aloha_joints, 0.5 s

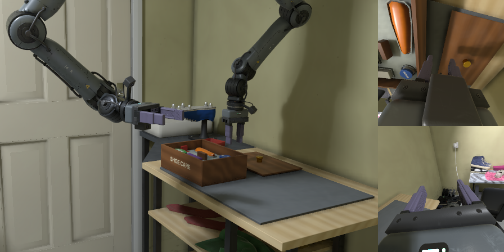R joints -17 40 -81 95 69 26 -151, 211 -130 302, 91 42 0, 42 -91 0, 76. L joints -22 59 -97 93 33 -31 -104, -151 352 115, 0 0 -100, -1 100 0, 41. Torso joints 771. Base. Camera 1313 -727 528, -84 50 -20, 51 86 2
[-0.377, 1.038, -1.695, 1.632, 0.576, -0.542, -1.816, 0.43, -0.289, 0.705, -1.422, 1.656, 1.203, 0.459, -2.637, 0.81, 0.771, 0.000, 0.000, 0.000]

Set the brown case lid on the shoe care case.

[-0.320, 1.101, -1.647, 1.437, 0.410, -0.321, -1.663, 0.49, -0.289, 0.705, -1.422, 1.656, 1.203, 0.459, -2.637, 0.81, 0.771, 0.000, 0.000, 0.000]
